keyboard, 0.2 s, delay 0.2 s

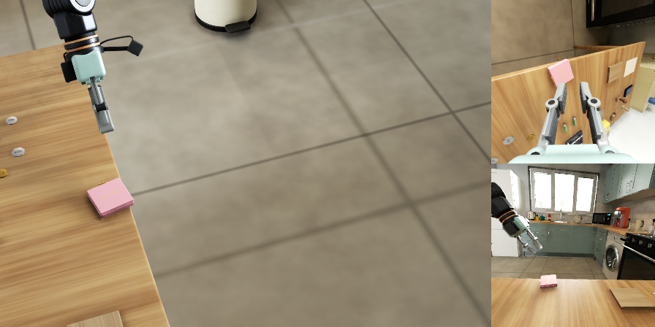R -270 1030 1101, 24 80 -55, 22 -59 -77, 22. Base. Camera 1938, -1 72 69, 100 1 0

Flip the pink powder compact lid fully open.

> a8 f30 s3 k4 q2 j2
